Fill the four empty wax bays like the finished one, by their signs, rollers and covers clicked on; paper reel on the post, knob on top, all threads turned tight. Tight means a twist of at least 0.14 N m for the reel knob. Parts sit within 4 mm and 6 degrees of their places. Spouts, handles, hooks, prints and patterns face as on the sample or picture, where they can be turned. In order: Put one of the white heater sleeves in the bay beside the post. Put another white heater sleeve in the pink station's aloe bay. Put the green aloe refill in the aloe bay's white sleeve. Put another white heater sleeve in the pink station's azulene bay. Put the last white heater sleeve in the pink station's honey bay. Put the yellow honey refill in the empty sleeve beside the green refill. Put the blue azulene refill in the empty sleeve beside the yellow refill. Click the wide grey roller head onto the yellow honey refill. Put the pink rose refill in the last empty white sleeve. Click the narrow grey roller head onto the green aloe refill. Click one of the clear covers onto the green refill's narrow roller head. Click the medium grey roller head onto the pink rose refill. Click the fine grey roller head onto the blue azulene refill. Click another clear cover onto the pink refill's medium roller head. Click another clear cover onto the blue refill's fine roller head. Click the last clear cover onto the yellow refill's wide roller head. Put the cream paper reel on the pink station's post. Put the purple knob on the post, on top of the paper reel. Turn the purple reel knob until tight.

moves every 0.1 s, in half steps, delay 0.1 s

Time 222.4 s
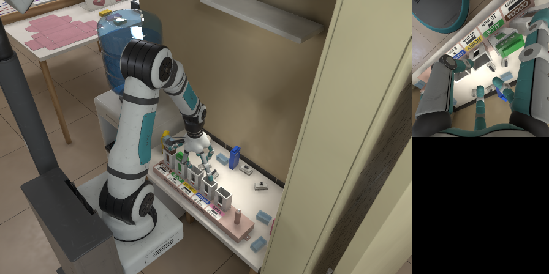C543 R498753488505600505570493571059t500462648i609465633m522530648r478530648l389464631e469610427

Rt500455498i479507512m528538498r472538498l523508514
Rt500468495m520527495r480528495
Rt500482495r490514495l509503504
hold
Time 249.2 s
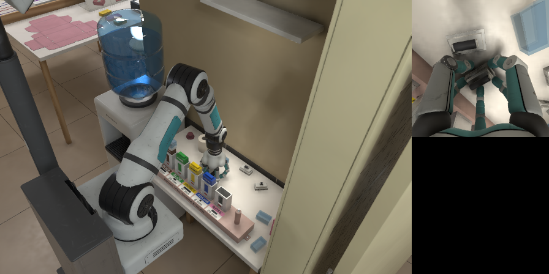C543 R516795505500600500577500437049t500468646i534489647m519527647r481526647l464489647e490644459

Rt500505500m497496500r503496500
Rt500505500m497496500r503496500
Rt500505500i500500501m497496500r503496500
Rt500505500m497496500r503496500
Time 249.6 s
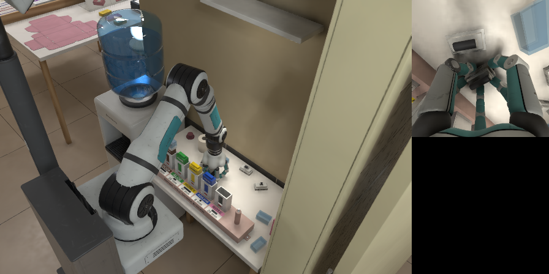C543 R516795505500600500577500437038t500474647i535489646m516522647r484522647l465488647e490645459

Rt500505500m497496500r503496500
Rt500506497i491503497m495493496r506493496l509503497
R500504497t500519488i472509486m484477483r517477483l529509486
Rt500530478i458513472m476466467r524466467l542514472
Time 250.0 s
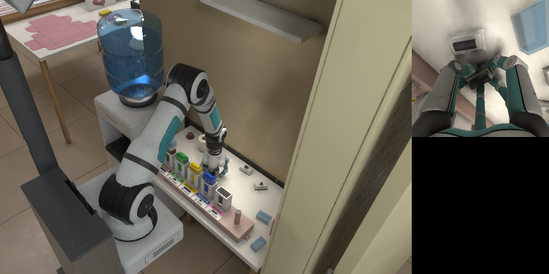C543 R516795505500600500577500437030t500477647i534489647m513519647r486519647l466489646e490644459

Rt500533475i455514467m475464463r525464463l545514467
Ri456513468m478465466r521465466l545513468
Rt500532477m486466471r514465471l545512469
R499498496m486465471
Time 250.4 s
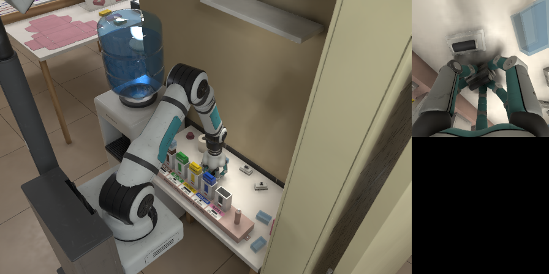C543 R516795505500600500577500437023t500479645i532491645m506518643r494518643l468491645e490645459

R499486496
R500470497i455513468m488465471r512464470l545511468
R500442497
R499420496t500532476m489464471r511464471l545512468
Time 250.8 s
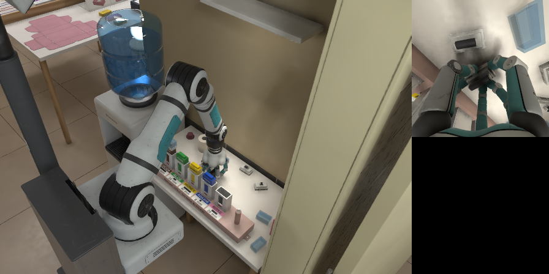C543 R516791505500600500577500437023t500479645i533491645m506518643r494518643l468490645e490642458

R495406494500490500500
R488402489500474500500i455513467m490464472r510464472
R478400479500452500500m491464472r509463472
R470402470498432501500
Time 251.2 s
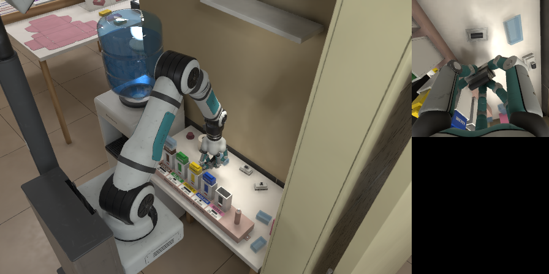C543 R514770504501600501586500448023t500478645i532491645m506517643r494517643l468490645e484629449

R465412467498420501500t500533476m492463473r508463472l545513467
R462426464498414501500
R461452462498412501500m494463474r507463473
R461476462498412501500
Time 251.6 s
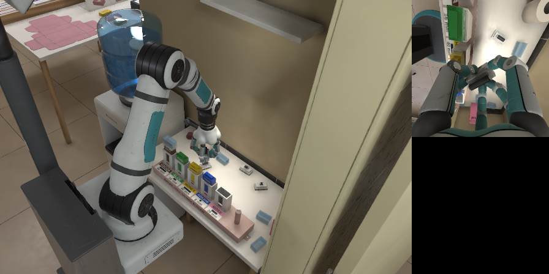C543 R506752496500600500600500508023t500478645i532490645m506517643r493517644l468490645e475616436

R464490465500416500500t500533475i455514466m495463473r506463473
R467498470501424502500m495463474r505462474
R475506476498444501500
R485512484498466501500m496462474r504462474l545513466
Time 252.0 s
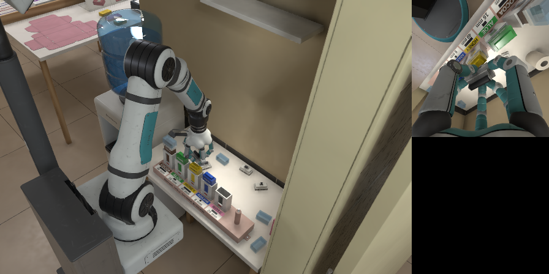C543 R498751490500600500578500563023t500478645i532491645m507517644r493517644l468490645e470611429

R494512492
R499510496500496500500i454514465m498462475r503462474l545514466
hold
hold
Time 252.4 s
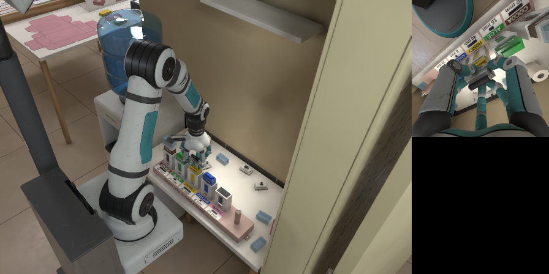C543 R497754488500600500570500571023t500478645i532490645m507517644r492517644l468490645e470612430

Rm499462475r502462475
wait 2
R502500496503496503500
R503504497505492506500
R503508497504492505500
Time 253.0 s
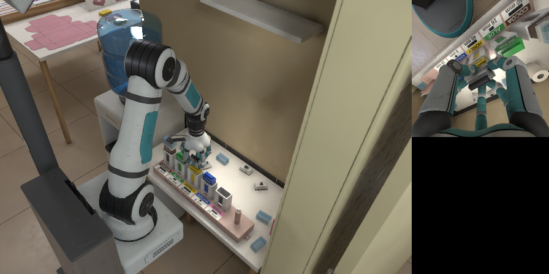C543 R497754488499600500570501572023t500478645i532490645m508517644r492517644l468490645e470612430

R502510496i454514464l546513465
R500512497
R500514497
R500516497
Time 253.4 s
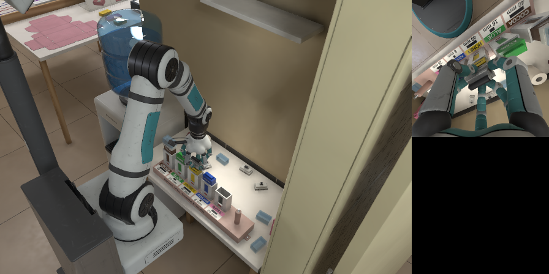C543 R497756488497600502567501574023t500478645i532490645m507517644r492517644l468490645e472613432

R499516496
R500520497i454513464m499463476l545513466
R500524497i454513465r502463476l545513467
R499520496t500533477i456513469m481467467r520467466l543514470
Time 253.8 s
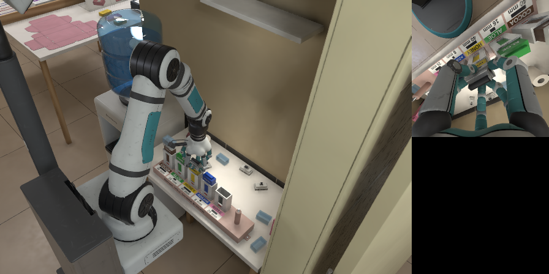C543 R497759488497600502567501574023t500478645i533490645m507517644r492517644l468490645e473614434

R499520496
hold
hold
R500508497t500518490i475507488m490480486r510480486l525507488
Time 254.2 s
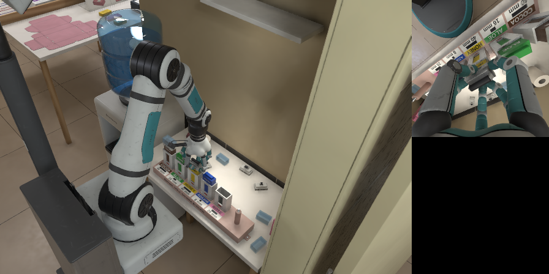C543 R497759488497600502567501574023t500478645i533491645m506517643r494517643l468491645e473614434

R500496497t500501500i499500500m500499500r500499500l501500500
R500496497t500499500i500500501m501500500r499500500l500500501
Ri500500499
R500498497t500500499i500500499m500500499r500500499l501500499
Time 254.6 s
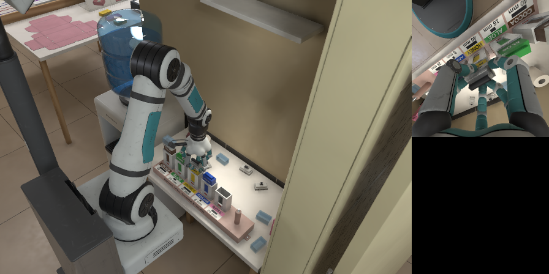C543 R497759488497600501567501574027t500476646i535490646m507519644r493519644l466490646e473614433

Rt500500499l500500499
Rt500496499i503499500m503504500r497504500l497499499
Rt500487500i508497500m512511501r488511501l491496500
Rt500483501i511496501m516514502r484514502l488495501
Rt500489501i508497500m512510502r487510502l491496501
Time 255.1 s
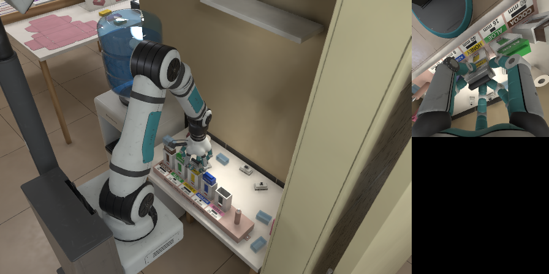C543 R497759488497600502567501574037t500471645i538489646m511523644r489523644l463489645e473614433

R500494497i503498501r493505502l497499501
R500480497i499499500m502501501
R500464497l502501501
R500454497i497501500l503501500
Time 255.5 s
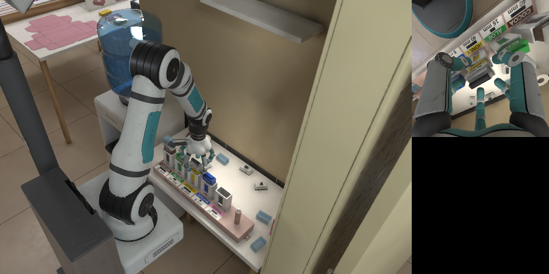C543 R497757488497600502567501574064t500460646i545486646m522532646r477533646l455486646e472613432

R499456496i497501500m501500500l503501500
R499472496i497501500l503501500
R499490498i497501500l503501500
Ri497501500l503501500
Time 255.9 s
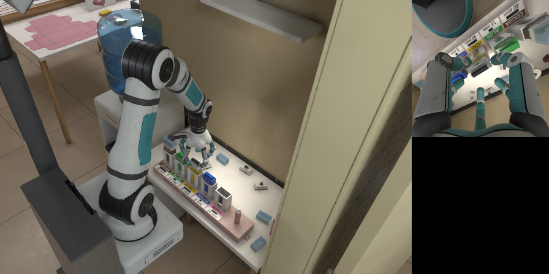C543 R497748488497600502567501574064t500460646i542486646m523532646r477533647l458487647e469610426

Ri497501500l503501500
R500498497l502500500
Rt500493503i510497503m504506502r496506502l490496503
Rt500477505i534489503m514519504r486519504l466489503
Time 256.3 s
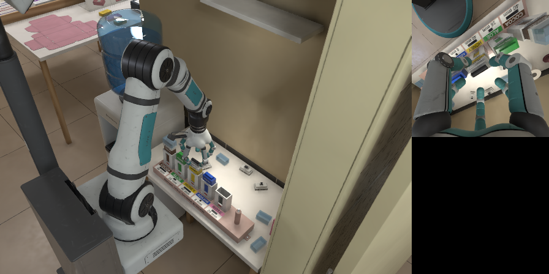C543 R497748488497600502567501574064t500460646i539487646m524532646r477533647l461487647e469610426

Rt500462503i554483496m523532503r478530503l447483496
Rt500463499i556482486m524533499r477532499l445482486
Rt500471496i538488484m517524496r482524496l462488484
Rt500485496i518494489m509512496l481494489
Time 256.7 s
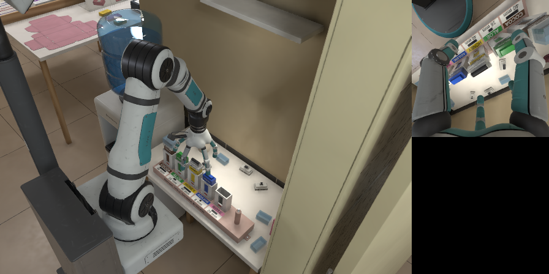C543 R497748488497600502567501574143t500420650i594469643m547565650r454564650l406470643e469610426

Ri512496491l488496491
Ri508497493l491497493
R502498496t500505500i507498494m500499500r501499500l493498494
R506498492500504500500t500510500m497496500r503496500
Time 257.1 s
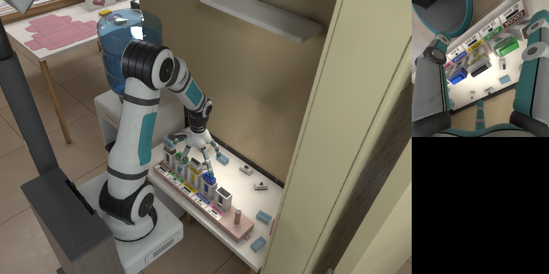C543 R497748488497600502567501574158t500410647i610464632m553572647r447572647l390464631e469610426

R513498487499512498500t500512500m495494500r505494500l498499498
R526498478497524497500t500510499m494492499r506492499
R538498471496534495500t500507499m494492499r506492499
R545498466495540494500t500505500m494492500r505492499
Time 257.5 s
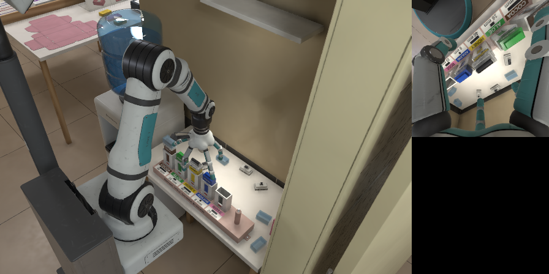C543 R503748484499600500579501562137t500425646i613464629m546563647r455563647l387463629e471609425

R548498464495542494500t500504500m494492500r505492500
R548498464495542494500t500504500m493491500r506492500
R549500465496542493500t500506500m493491500r507491500
R547500466496542493500t500507500m493491500r507491500
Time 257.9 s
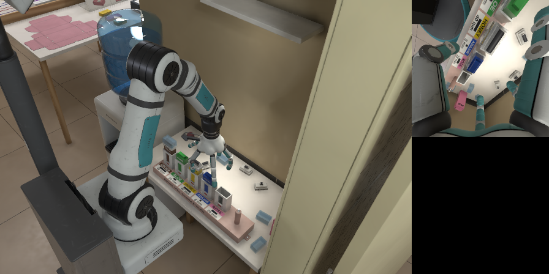C543 R512748478502600497593499537120t500430646i613464629m539554647r460555647l387463629e473609424

R546498465495542491500t500508500m493491500r507491500
R548498464497542490500t500507500m493490500r507491500
R548498464497542490500t500507500m493490500r507490500
R548498464498540491500t500508500m493490500r507490500
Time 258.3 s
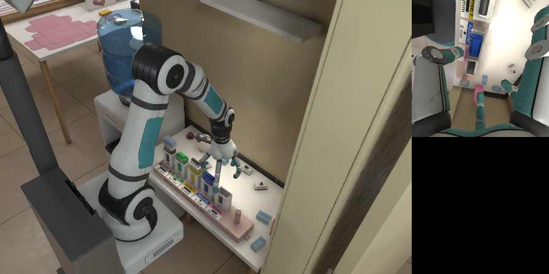C543 R523749470507599493600493505097t500439646i613464629m531543647r468544647l387463629e476610422

R548498464500540490500t500508500m493490500r507490500
R548498464498542488500t500509500m493490500r507490500
R546498465498542488500t500510500m493490500r507490500
R546498465498542488500t500511500m493490500r507490500
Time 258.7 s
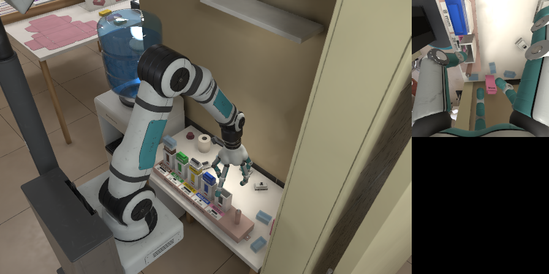C543 R534748463511599488595486473071t500449647i613464629m523532647r476533647l387463629e479610421

R548498464500542487500t500511500m497495500r503495500
R548498464500540487500t500511500m497496500r503495500
R549498462501538489500t500511500r502497500
R552500463501534489500t500503500r501499500
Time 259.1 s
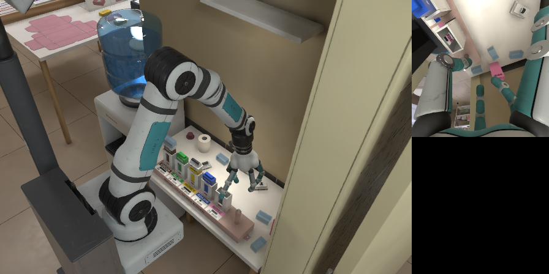C543 R545748455515598484581478445050t500463647i613464629m518525647r481525647l387463629e483611420

R554500461502528490500t500509496i498500502m494492496r506492496l503501503
R557498459502518493500t500501500i500499500m500499500r501499500l500500501
R558498455499510496500t500503501
R560500456i501500499
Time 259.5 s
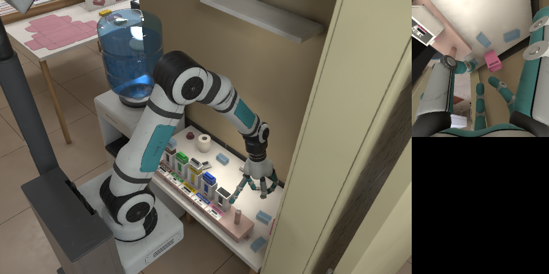C543 R557748446518597482568475431039t500469645i612463630m515521646r485521646l388463630e488613418

R560506456500502497500t500504499i500501500m498497499r502497499
R557524459t500502500m500501500r499501500l499500499
R551540461
R537550472i501500500
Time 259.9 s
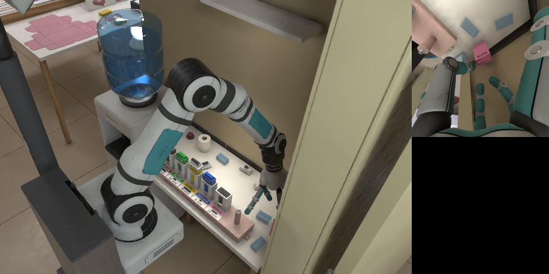C543 R570752437518597482566474430039t500471646i612464630m516522646r484521646l388464630e496616416

R523550484
R508532491l498499498
R502512496500500500500
R497502497i501499499
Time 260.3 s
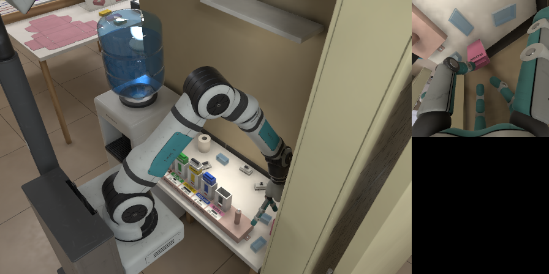C543 R575761434518597481567474430042t500471647i612464630m517523646r483523647l388463630e504622417

Rl499500499
hold
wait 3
R497500500
Rl498499498
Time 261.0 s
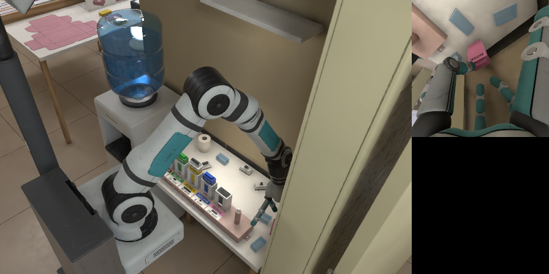C543 R575762434518597481566474430042t500471647i613463629m517523646r483523647l389464631e505622418

hold
hold
R499504498
R499512498
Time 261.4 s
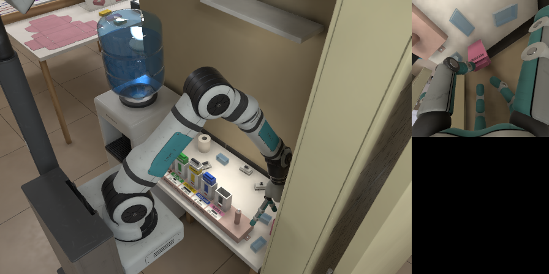C543 R574762434518597481566474430042t500471647i613463629m517523646r483523647l387463629e505622418

R499520498
R500526500500498500500
R499530498
R499528498
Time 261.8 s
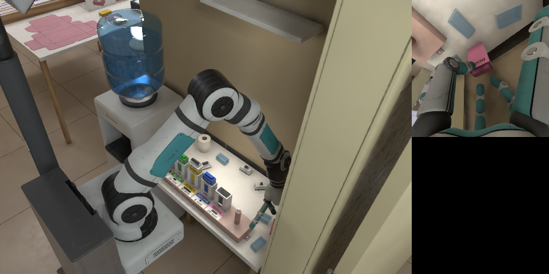C543 R574767434518597481567474431042t500471647i613463629m517523646r483523647l387463629e507625419

R499524498
R499518498t500502500m499499500r501499500
R499512498t500505500m497496500r503496500
R500506497t500505500
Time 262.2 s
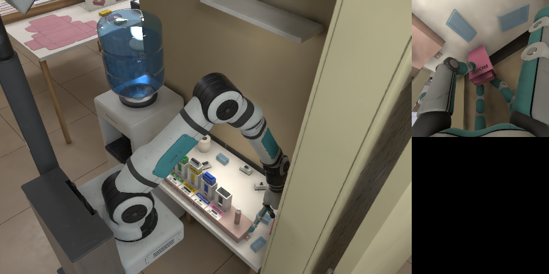C543 R574772434518597481567474431040t500472647i613463629m516523647r483523647l387463629e510628420

Rt500505500m497496500r503496500
R499498498t500505500m497496500r503496500
Rt500505500m497496500r503496500
Rt500501500m500499500r503496500
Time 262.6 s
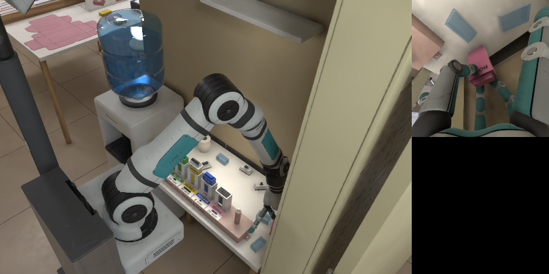C543 R574773434518597481567474431029t500478647i613463629m513519647r486518647l387463629e511629420

Rr504496500
Rt500504498m498496498r502498498l501500500
Rt500510495i497501502m495492496r503495496l503501502
Rt500515493i494502505m493490495r505492495l506502505
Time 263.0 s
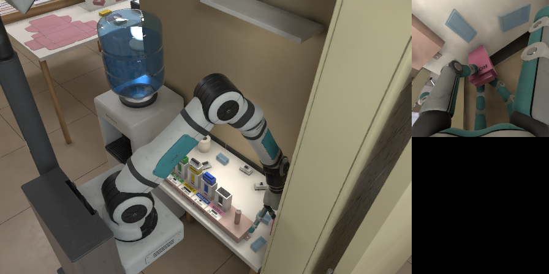C543 R574773434518597481567474431025t500479647i612463630m512517647r489516646l390464631e511629420

R499496498t500515493i494502505m493490495r505491495l506502505
R493484501501496502500i494502505l505502504
R484466506500486503500t500513493i494502505m495490495r504490495l503501502
R464438516499466506500i494502505l501501501
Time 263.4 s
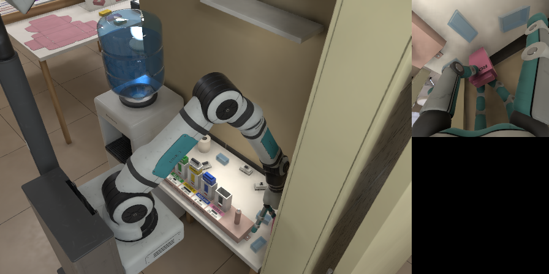C543 R573770435518597482571475434023t500481647i605466636m511517646r490516646l400467640e508626420

R442414527499446511500i494502504m496490495
R425400535500432516500i494502504r503490495l499500499
R416398540501422514500i494502504
R413404543503416513500i493502504
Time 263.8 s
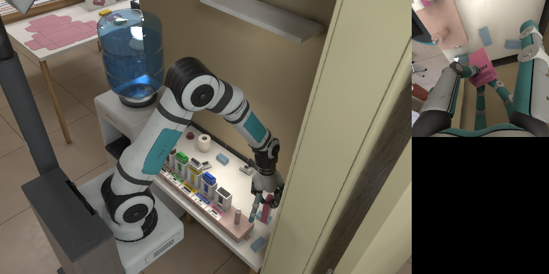C543 R558749443516598491595482476023t500480647i598468641m511517646r490515646l401468640e489612414

R412418541502416512500m497490495l503501502
R413444543502416509500l504501503
R413470543504416507500i497501501r502490496
R416488540505418506500i497501501m497490495l501500500
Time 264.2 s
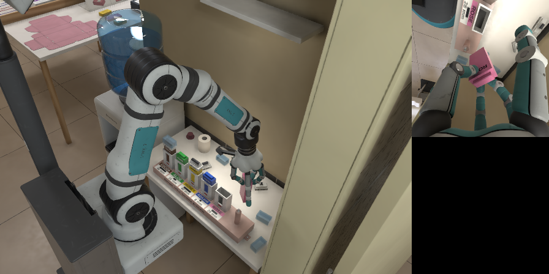C543 R539737453513599502592488538023t500480647i592470644m511516646r490515646l403469642e472605407

R424498537505426503500i497501501l497499498
R443506526504444502500
R463512515503464500500
R482512507503482500500
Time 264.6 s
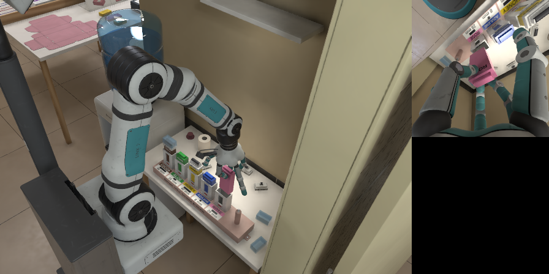C543 R527737459510599509569487572022t500480647i590471645m511516646r489515646l402468641e467604406

R496510501
Rt500514492m498490495r501490495
hold
hold
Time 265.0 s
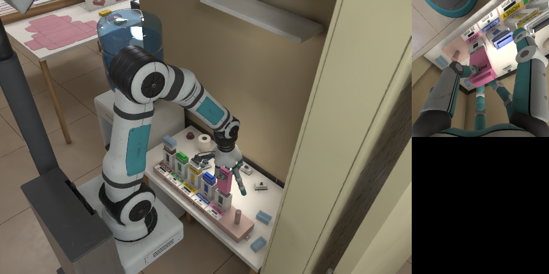C543 R525740460509599510565487575022t500480647i589471645m511516646r489514646l401468640e468604406

hold
Rm499490496r501491496
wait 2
R502502496501500502500
R503506495501500504500
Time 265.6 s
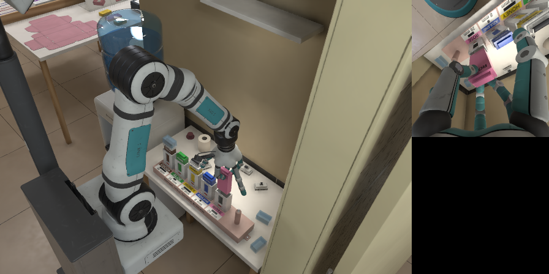C543 R525740460509599510565487575022t500479647i589471645m511515646r489514645l401468640e468604407

R505512496
R503514497501498502500t500515492m500490496r500491497
R500516497
R499516496500500500500
